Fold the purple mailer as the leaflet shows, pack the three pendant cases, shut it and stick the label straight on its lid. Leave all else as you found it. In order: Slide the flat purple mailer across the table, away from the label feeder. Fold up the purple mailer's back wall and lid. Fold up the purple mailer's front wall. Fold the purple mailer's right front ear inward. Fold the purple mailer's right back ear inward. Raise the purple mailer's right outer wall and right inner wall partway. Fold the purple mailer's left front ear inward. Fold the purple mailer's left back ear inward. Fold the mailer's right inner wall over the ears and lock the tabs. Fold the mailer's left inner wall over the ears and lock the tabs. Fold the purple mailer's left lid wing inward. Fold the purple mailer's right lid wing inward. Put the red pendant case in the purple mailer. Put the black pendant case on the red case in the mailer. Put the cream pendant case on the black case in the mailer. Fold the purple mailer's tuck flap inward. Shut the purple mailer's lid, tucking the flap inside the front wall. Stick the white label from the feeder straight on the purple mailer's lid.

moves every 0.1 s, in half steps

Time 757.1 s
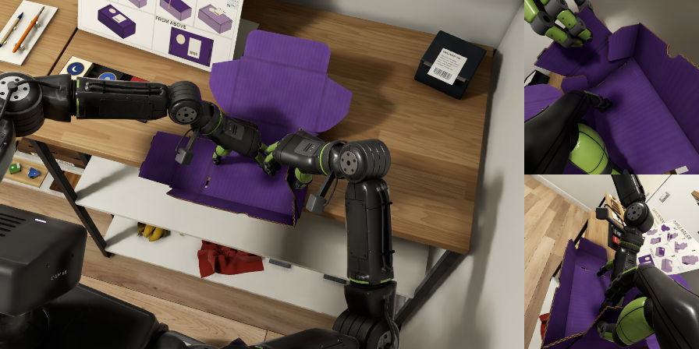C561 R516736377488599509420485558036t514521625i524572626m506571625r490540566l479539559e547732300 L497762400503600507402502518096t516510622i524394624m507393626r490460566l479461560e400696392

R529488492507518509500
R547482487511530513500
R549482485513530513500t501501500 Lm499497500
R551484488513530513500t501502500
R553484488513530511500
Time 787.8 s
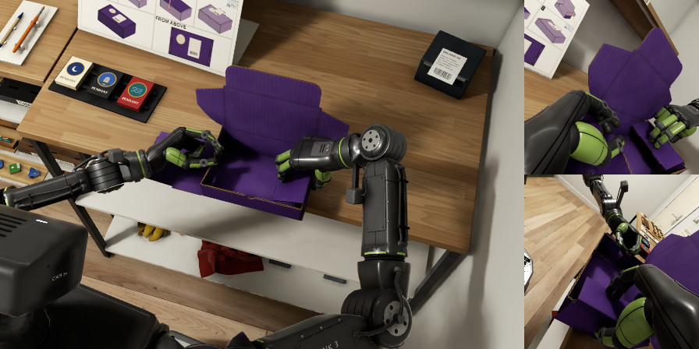C561 R525751383486599505406485531048t515515624i524579625m506579625r490541566l478539559e550722305 L483748397595516472469519407012t520464623i523436626m507439624r490459564l479461558e358750361

Rm500499500 L500516504t496501500i500506498m499502500r500500499l500500499
Lt496496499i499507498m499504499r500500497l501500497
L498516504t496495499i499505499
Rm500499500 Lt497497499r500500497l501499498
Lt497501500i501500500m499498501r500500497l501499498
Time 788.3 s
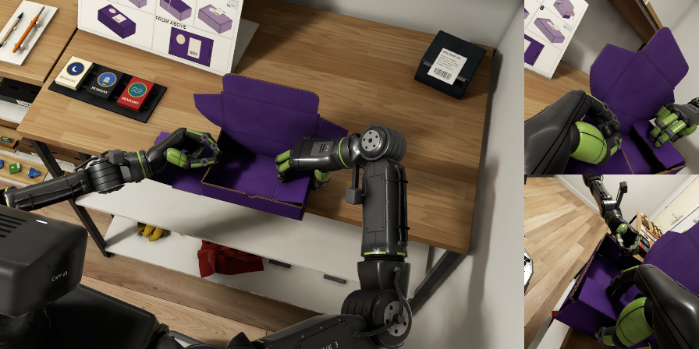C561 R525751383486599505406485531049t515515625i524579625m506579625r490541566l478539559e550722305 L483749397595517472469520407000t518459621i522444624m507445622r490459561l479460555e358750361

Rt501501499 Lt498504501i501498500m499496502l500499498
R498500500498500496500 Lt498507502i501497501m500495502r499499498l500500498
R498506502493500483500 Lt498508502i500497501l500500499
R496512504490500471500 Lt497508502i500497501m500495502r500499501l500500501
R494516506488500467500t500508500i500496500m500497500r500500499l501500499 Lt497508502m499495502r500500503l500500502
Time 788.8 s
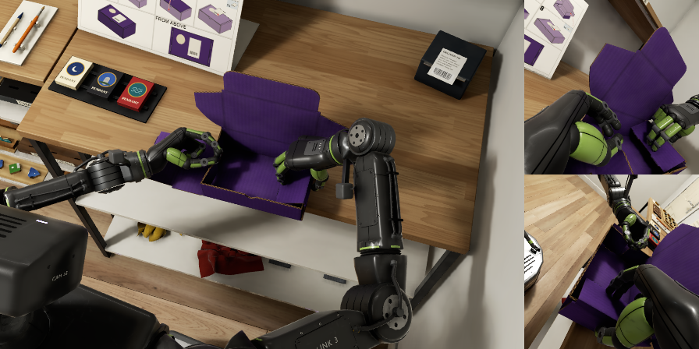C561 R525753383500600500405500531048t516516624i524579625m506578625r490541566l478539559e550721307 L483749397595517472469520407005t519461622i523440625m507444623r490459559l479460554e358750361

R494514506488500467500r500500498l501500498 Ll500500503
R498512502492500473500m500497500 Lt496508502r500501503
R500508500493500479500t500508499i500496500m500495499r500500498l500500498 Lt496507502l501501502
R502508500493500481500t500509498i500495499m500494499 Lt496506502
R502506500495500484500t500509498i500495499m500493499r500500498
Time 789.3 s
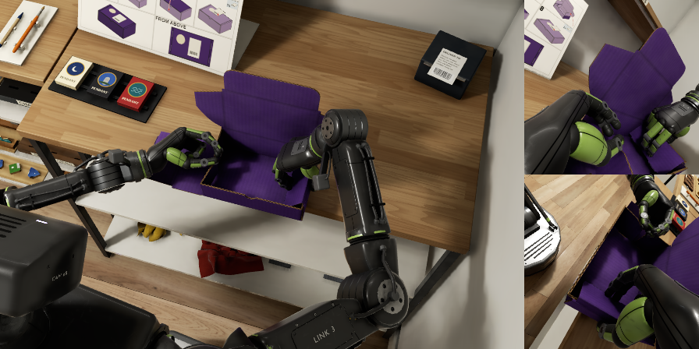C561 R526755383523597493408524530035t516523624i524572625m507573625r490541563l479540557e549718311 L483748397595516472469520407006t519463622i523440625m507443623r490460563l479461557e358750361

R502506500497500488500t500510498i499495499m499494499l500500499
R502504500497500492500t500510498i499496500m499494499
R502502500496500494500t501511498i500496500m500495499
R502502500498500496500t501512498i500495500m500495499r500501499l500501499 Lt496507502
R502502500498500496500t501512498i500494499m500494499 Lr500500501
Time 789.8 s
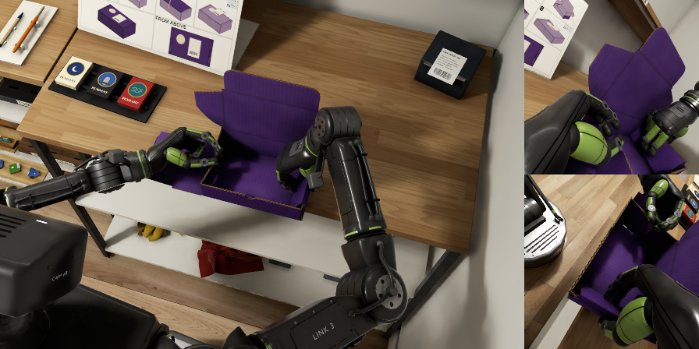C561 R528756383529595490410531530023t516529623i523566625m506567624r490541561l478540556e548717312 L483748397595516472469520407007t519463623i523440625m507443623r490460563l479461557e358750361

R502500500t501513497i499494499m500494499 Ll500500501
R504498500502500502500t501514496i499493498m500493498r500500499l501500499
R504498498504500506500t501515496i499494499 Lr500500501
R504496498503500508500t500515496i500494499m500494499
R504494500503500508500t500515495i500494498m500495499r499501499l500500499
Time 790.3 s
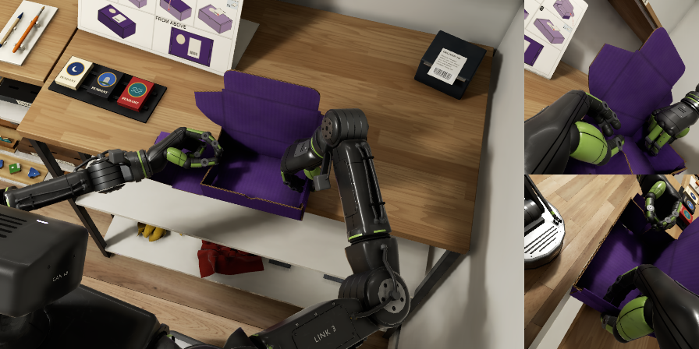C561 R529756382526596492409527530010t516536622i523561624m506561623r490541560l479540554e549717311 L483748397595516472469520407007t519463623i523440625m507443623r490460564l479461558e358750361

R502494500503500508500t501515495i500492498m500493499 Li500499500
R502494500501500508500t501515494i499491497m499492497r500501499 Lm500495502
Rt501516495m499492497r500500499l500500499
R500498500t501517494i498490497m499491496 Ll500500501
R500498500502500500500t501518493i498489496m500490496r500500499
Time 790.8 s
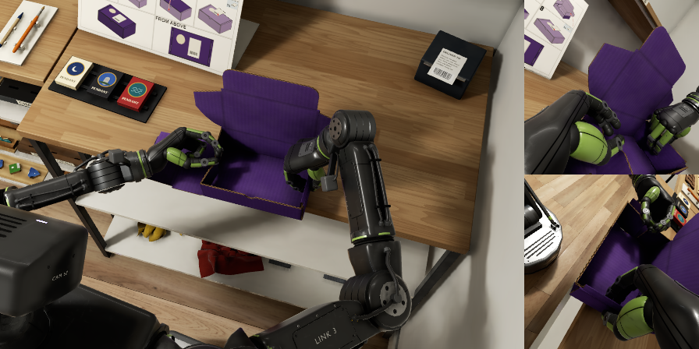C561 R530755382522597492408523530005t516539622i523559624m506560624r490542559l478541553e549718310 L483748397595516472469520407007t519463623i523439625m507443624r490460564l479461559e358750361

Rt501519492i498488496m500489495 Lr500500501
Rt501520491i499487495m499488495r500501499l500501499
Rt502521491
Rt502523490i498486494m499487494
hold
Rt502525488i497485494m500486493r500500499
hold
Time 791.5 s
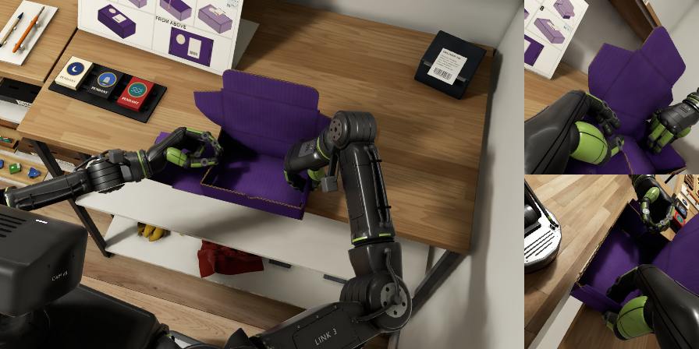C561 R530755382521597493407522531004t516539622i523558624m507559624r490543557l478542552e550718310 L483748397595516472469520407007t519463623i523439625m507443624r490460565l478461559e358750361

Rt502527487i498484493m499485493l500500499
R500498500
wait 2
R502504500500500502500
R502512500502500506500
R502516500503500510500
R502524498503500510500
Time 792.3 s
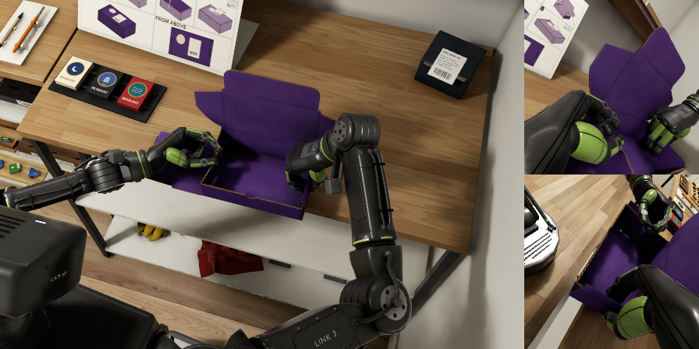C561 R530756382517598495407518531003t516539622i524557624m506558624r490542557l478541551e550719309 L483748397595516472469520407007t519462623i523439625m507442624r490460565l478461559e358750361

R502526500501500508500t502522490i497486494m500488494r500501499
R502526500t502521491i498492497m500491496
Rt501511497i499496499m500496499
R502524498t500501500i501501501m499501501r500499501
R502526498t500499500i501503501m499503501r500499501
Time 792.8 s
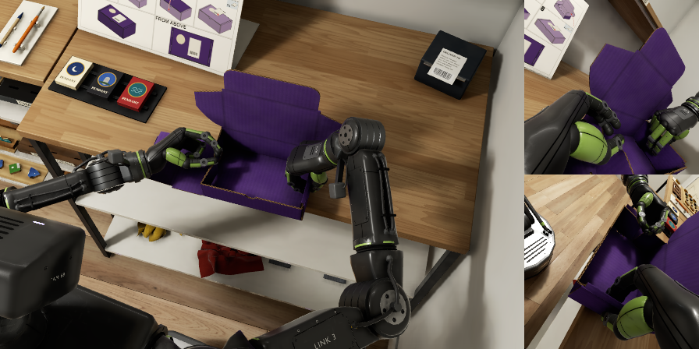C561 R530757382513599497406513531005t515536623i523556624m506557623r490543555l478542551e550720308 L482748397595516472469520407007t520462623i523439625m507442624r490460565l478461559e358750361

Rt500502499i501500500m499500500
R504522498t500501499i500501500m500502500
Rt500499499i500503500m500503500r500499502
R504522496i499504500m500504500
Rm500503500r500499503
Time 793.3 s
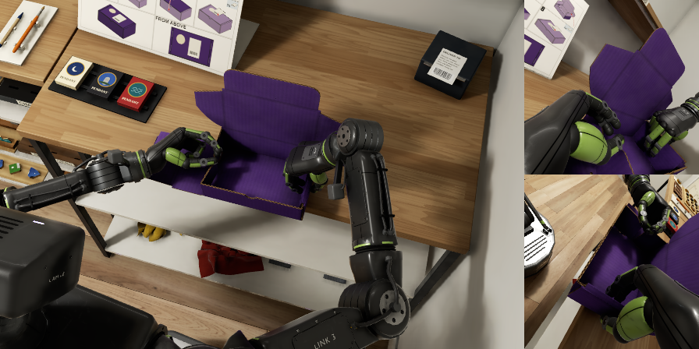C561 R529758383514599498406514531013t515533623i524561624m506562624r490543553l478541551e550720308 L482748397595516472469520407007t519462623i523439625m507442624r490460565l478461559e358750361

R506520496i500502499
hold
Rt501502499i500500499r500499504
R506518496t500499501i499504502m500502501r500498514l501498508
R506514496494502500500t501508498i499499500m500497499r500498511l501498507
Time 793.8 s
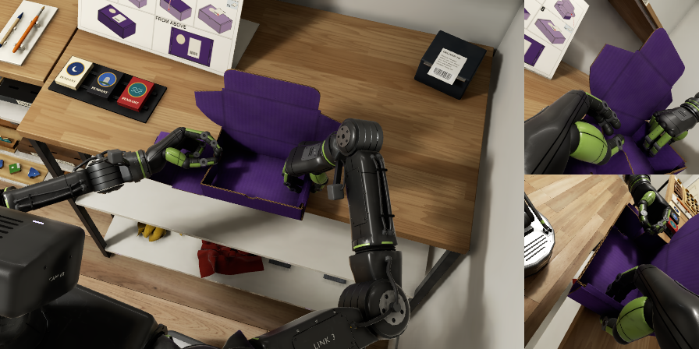C561 R529758383514599498406514531016t515532623i524564624m506564624r490542555l478541552e550720308 L482748397595516472469520407007t519462623i523439625m507442624r490460565l478461559e358750361

R506510496492502497500t502520494i499492499m500491497r499499507l501499504
R504508496492500495500t504531486i498485495m500484493r499501502l501501498
R504504498494500496500r499501500
R502500498494502498500t504530486i499490497m499489496r500501499
R502494498494502498500t504529486r500500499l500500498
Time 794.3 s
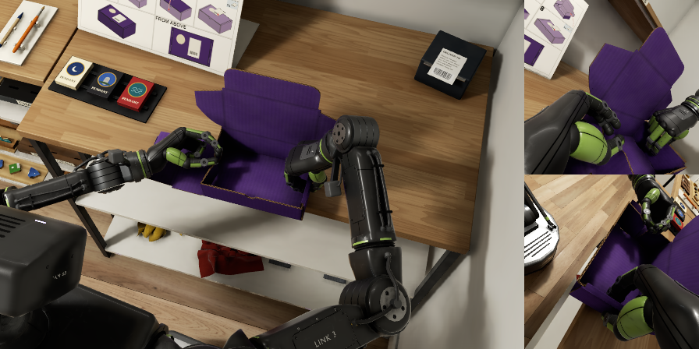C561 R530757382519598495407520530004t515538622i522557623m506558622r490543558l479540555e550719309 L483748397595516472469520407008t519463623i523439625m507441624r490460565l478461559e358750361

R500488500496502496500t504530485i499491497m499489496
R500486500496502496500t504530485i498488496m499486495r500500499l500501498
R500490500i498487495m499486494r500500499l500501498
Rm500485494l500501498
hold
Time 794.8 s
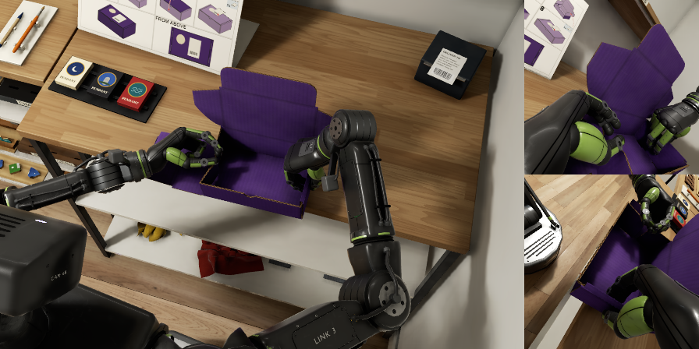C561 R530755382521597493407522530004t515540623i523558624m505559624r490543556l478541552e549718310 L483748397595516472469520407008t519463623i523439625m507441624r490460565l478461559e358750361

hold
hold
R502508498502500504500
R502518496503500508500
R502524496503500510500
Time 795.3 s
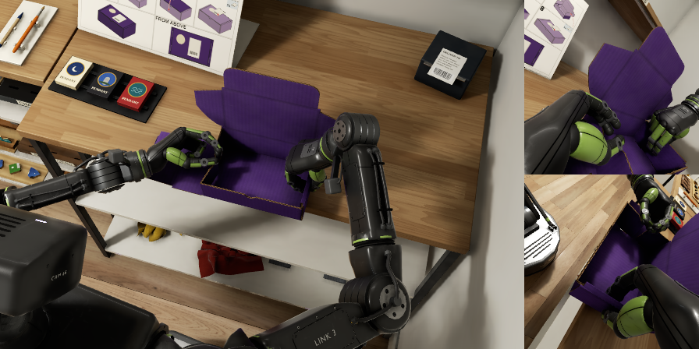C561 R530757382518598494407519531004t516539623i523558624m508558624r490543556l478542552e549719309 L483748397595516472469520407008t519463623i523439625m507441624r490460565l478461559e358750361

R502524498503500508500t503527486i498490496m497487494
R502526498500502504500t502522490i499493498m497491496
Rt501516494i499495499m499494498
R502526500496500502500t501506499i500499500m501498500
R502528498t500499500i500502500m502502501
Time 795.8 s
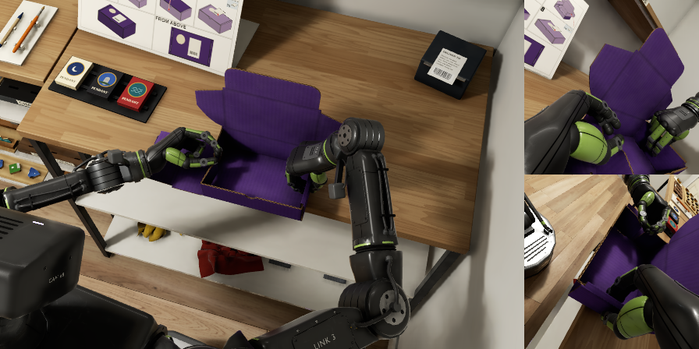C561 R530758382514599497406514531005t516537624i523557624m507557623r490544555l478542551e549720308 L482748397595516472469520407008t519462623i523439625m507441624r490460565l478461559e358750361

Rt500499499i500504500m501504500r500500501
Rt500502499i500501500m501502500
R506524496t500501499i500502500m501502500r500500501
R506524496t500499499i500502500m501502500
R506524496i501500500r500501503
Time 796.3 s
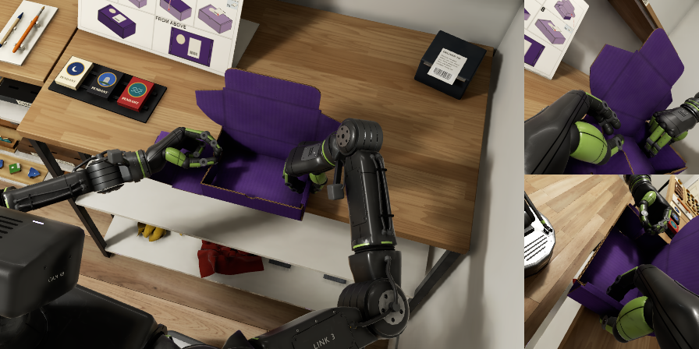C561 R529758383514599498406514530013t516533623i523560624m509561624r490543553l478542551e549720308 L482748397595516472469520407008t519462623i523439625m507441624r490460565l478461559e358750361

Ri500499500m500502500
Rr499501504
Rr499501505
hold
R506528496
R506532496t501501500
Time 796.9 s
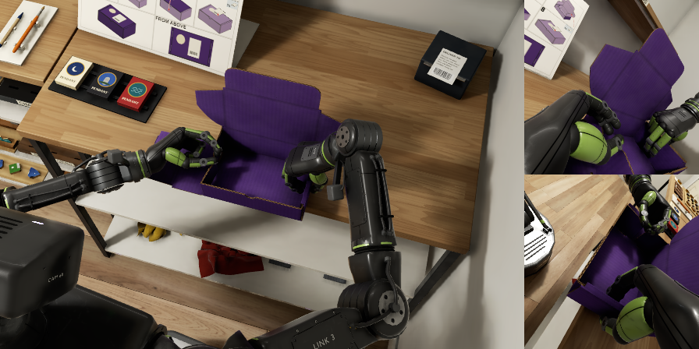C561 R529759383514599498406514531014t516532623i523559624m508562624r490543554l478542551e549721308 L482748397595516472469520407007t519462623i523439625m507441624r490460565l478461559e358750361

R508534495494502502500
R508534495t501502500
R510534495t500503500r500501505
R510536495
Rt500504499r499502507
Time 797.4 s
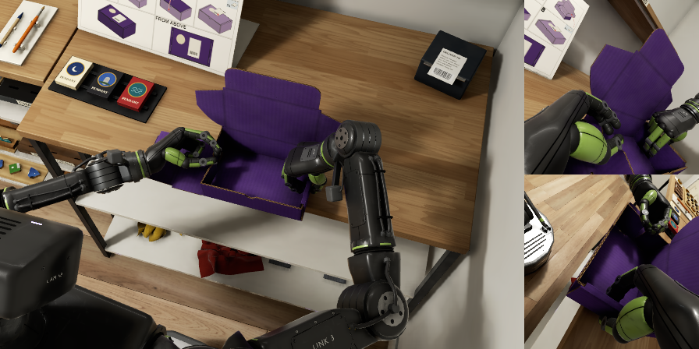C561 R529759383515599499406514531014t516532624i523559624m508562624r490543553l478542551e549721308 L482748397595516472469520407007t519462623i523439625m507440624r490460565l478461559e358750361

R509538493r499501506
Rt500505498
Rr500502506
Rt500506498r500502507
hold
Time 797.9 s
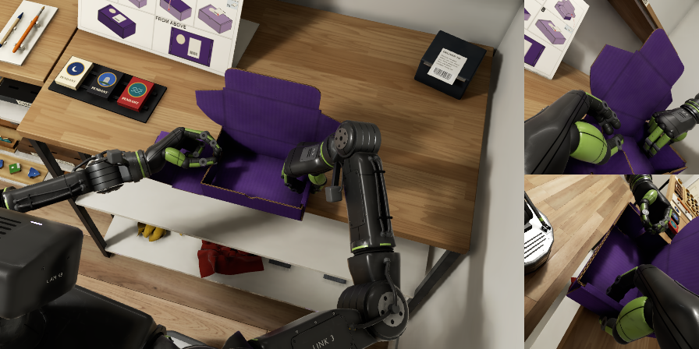C561 R529759383515599500406514531014t516532623i523559624m508562624r490543554l478542551e549721307 L482748397595516472469520407007t519462623i523439625m507441624r490460565l478461559e358750361

Rt499500501i500500502m498498502r500499516l501497508
Rt499497501r500497513
Ri500499501m498497501r500498512
Ri500495500m499494500
Ri500495500
